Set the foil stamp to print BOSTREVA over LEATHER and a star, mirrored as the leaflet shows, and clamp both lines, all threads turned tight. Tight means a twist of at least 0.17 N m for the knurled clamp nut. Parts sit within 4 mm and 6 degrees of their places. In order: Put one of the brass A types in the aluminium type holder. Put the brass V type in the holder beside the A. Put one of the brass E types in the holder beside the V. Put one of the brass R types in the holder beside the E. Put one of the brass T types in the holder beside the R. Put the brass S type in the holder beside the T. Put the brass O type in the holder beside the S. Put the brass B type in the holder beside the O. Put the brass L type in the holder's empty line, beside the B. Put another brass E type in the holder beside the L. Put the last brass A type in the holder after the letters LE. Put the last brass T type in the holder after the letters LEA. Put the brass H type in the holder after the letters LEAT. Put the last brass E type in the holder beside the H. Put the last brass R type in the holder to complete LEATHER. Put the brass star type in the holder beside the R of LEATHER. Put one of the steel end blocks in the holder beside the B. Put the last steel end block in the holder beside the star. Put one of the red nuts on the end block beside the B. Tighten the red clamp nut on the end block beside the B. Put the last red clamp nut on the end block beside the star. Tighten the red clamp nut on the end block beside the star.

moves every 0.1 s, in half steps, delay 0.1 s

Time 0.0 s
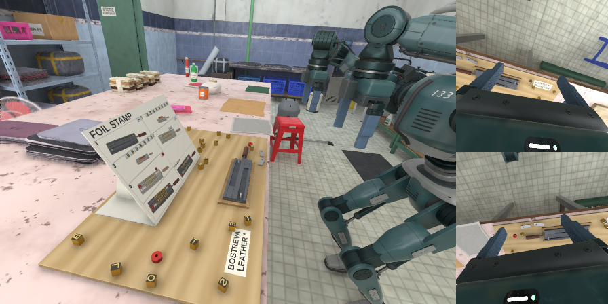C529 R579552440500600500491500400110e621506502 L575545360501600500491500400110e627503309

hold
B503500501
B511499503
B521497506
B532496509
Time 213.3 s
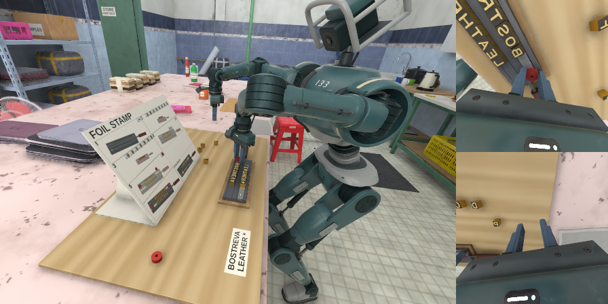C529 R489594508500600500492500600032e546531556 L519609434500600500448500585024e523526364

L500500500499604502500
L500500500499614502500
L500500500497616501500
L500500500497616501500
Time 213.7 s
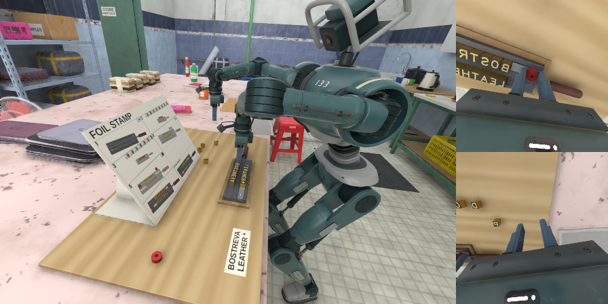C529 R489594508500600500492500600032e546531556 L519610434500600500527500596024e523528364

L500500500499616502500
L500500500499616502500e500498500
L500500500499616502500
L500500500497616501500
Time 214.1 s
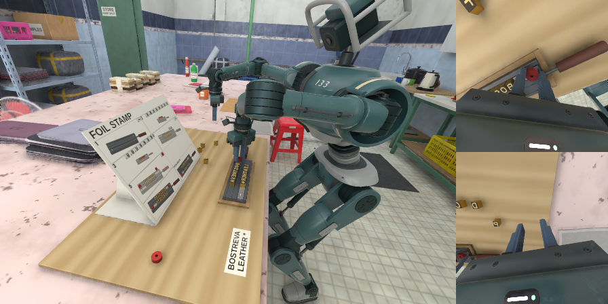C529 R489594508500600500492500600032e546531556 L519610434500600500591500541024e523528364

L498500499497616501500
L498500499499614502500
L498500499500614500500
L498500499499616502500
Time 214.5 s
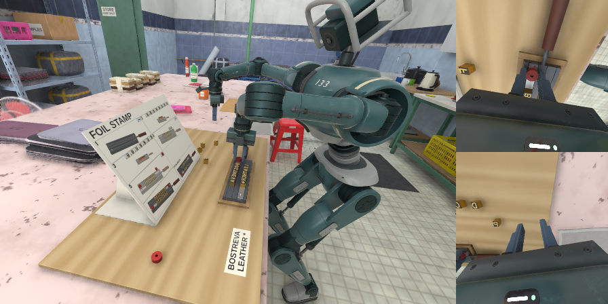C529 R489594508500600500492500600032e546531556 L519610434500600500585500448024e522530363

L498500499499616502500
L498500499499616502500e501494498
L498500499499616502500
L498500499499616502500
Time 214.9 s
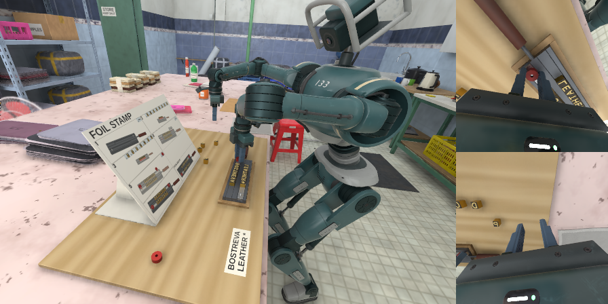C529 R489594508500600500492500600032e546531556 L519610434500600500525500403024e523530363

L498500499499616502500
L498500499499616502500
L498500499497616501500
L498500499497616501500
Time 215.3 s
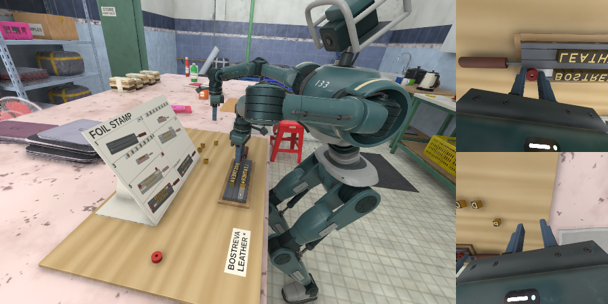C529 R489594508500600500492500600032e546531556 L519610434500600500442500419024e523531363

L498500499499612502500
L498500499499592502500e500496504
L500500500499566502500
L500500500499536502500
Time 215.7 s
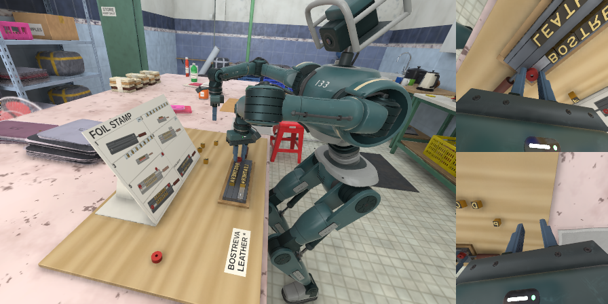C529 R489594508500600500492500600032e546531556 L519610434500600500403500474024e523531363

hold
hold
L500500500499500502510
L500500500499500502507
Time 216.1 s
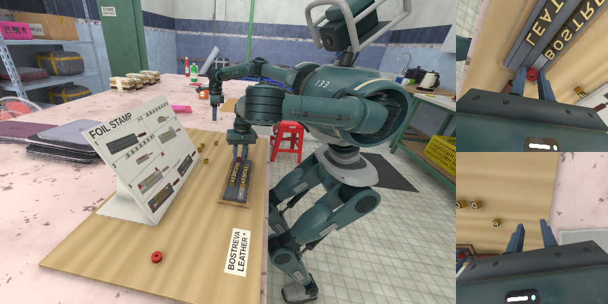C529 R489594508500600500492500600032e546531556 L519610434500600500402500479032e523531363

hold
hold
L500500500500496500500
L500500500501476498500
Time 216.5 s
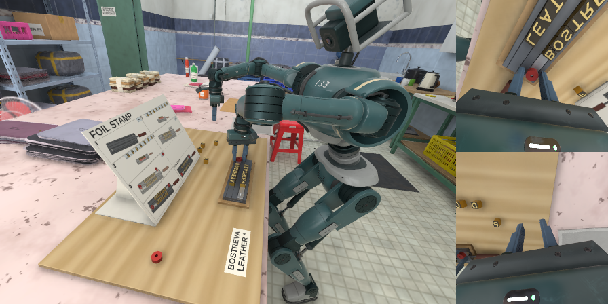C529 R489594508500600500492500600032e546531556 L519610434500600500403500476031e522531363

L500500500501450498500
L500500500500420500500
L500500500500396500500e500496504
L500500500502386501500
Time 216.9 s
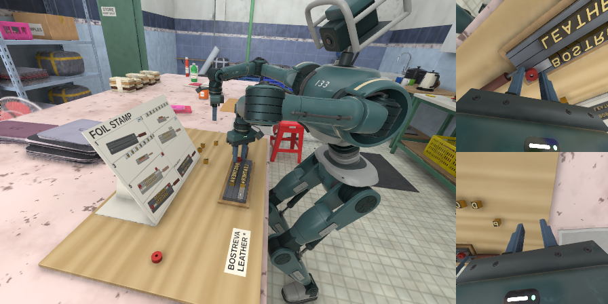C529 R489594508500600500492500600032e546531556 L519610434500600500429500429031e522531363

L499500502502384501500
L500500500501384498500
L500500500501384498500e501492503
L500500500500384500500
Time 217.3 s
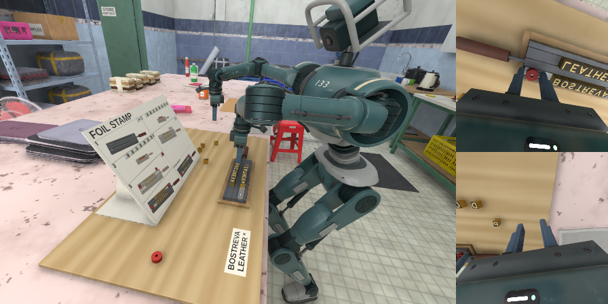C529 R489594508500600500492500600032e546531556 L519610434500600500519500402031e523530363

L500500500500384500500
L500500500503384499500
L500500500503384499500
L501500498500384500500
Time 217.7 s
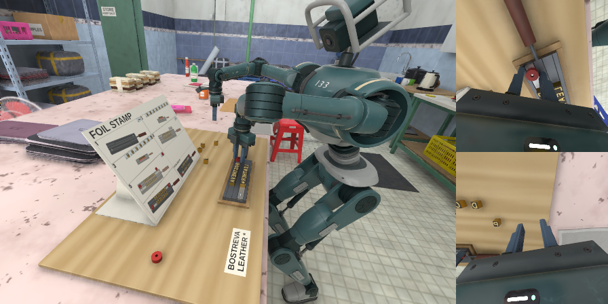C529 R489594508500600500492500600032e546531556 L519610434500600500588500452031e523530363

L500500500500384500500e500492504
L500500500500384500500
L500500500501386498500
L500500500503384499500
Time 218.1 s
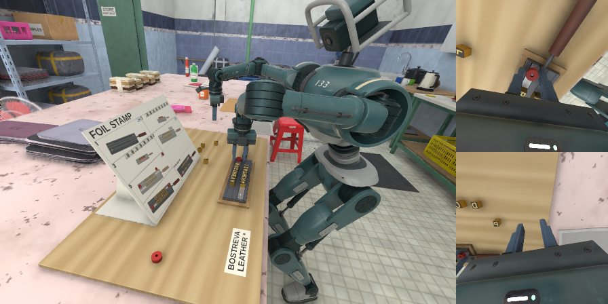C529 R489594508500600500492500600032e546531556 L519610434500600500593500536031e523529364

L500500500502384501500e501492503
L500500500500386500500
L500500500501386498500
L500500500501384498500
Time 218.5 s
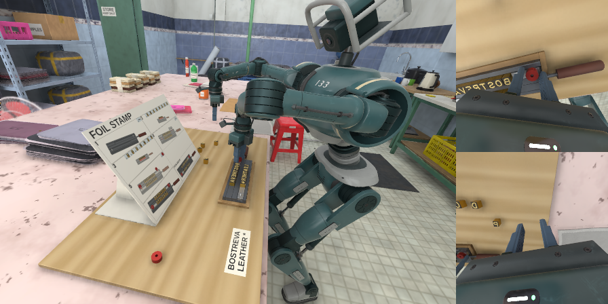C529 R489594508500600500492500600032e546531556 L519610434500600500532500595031e523528364

L500500500500384500500
L500500500500384500500e501488507
L500500500500388500500
L500500500500410500500
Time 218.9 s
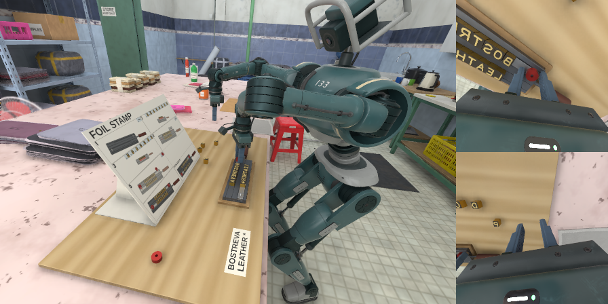C529 R489594508500600500492500600032e546531556 L519610434500600500458500591031e523526365

L500500500500434500484
L500500500500464500500
hold
hold
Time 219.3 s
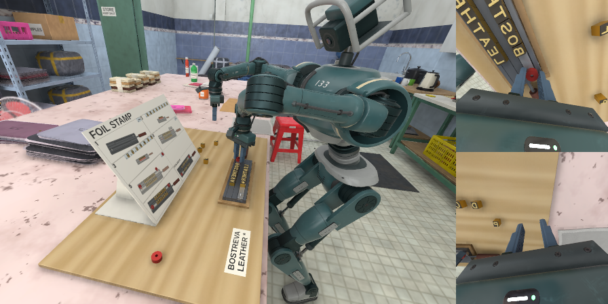C529 R489594508500600500492500600032e546531556 L519610434500600500433500574023e523526365

hold
hold
L500500500500524500500
L500500500500552500500
L500500500500582500500
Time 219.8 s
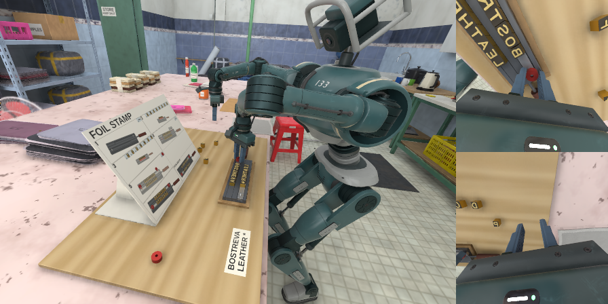C529 R489594508500600500492500600032e546531556 L519610434500600500448500585023e523527365

L500500500500604500500
L500500500500614500500
L500500500499616502500
L500500500499616502500e500498500
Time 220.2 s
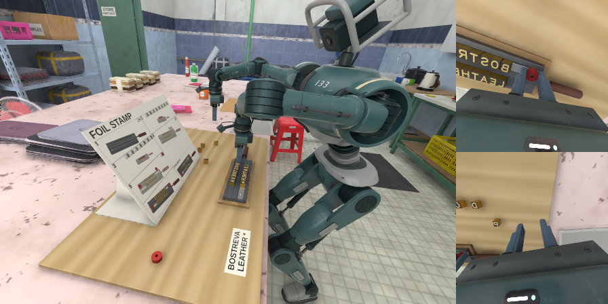C529 R489594508500600500492500600032e546531556 L519610434500600500527500596023e523528364

L500500500497614501500
L500500500497616501500
L500500500500616500500
L500500500500616500500
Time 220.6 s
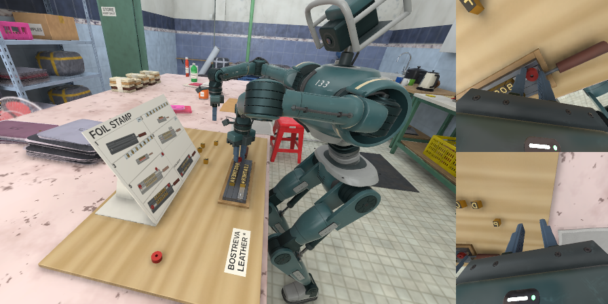C529 R489594508500600500492500600032e546531556 L519610434500600500591500541023e523529364

L498500499499616502500
L498500499499616502500
L498500499499616502500
L498500499499614502500e500498504
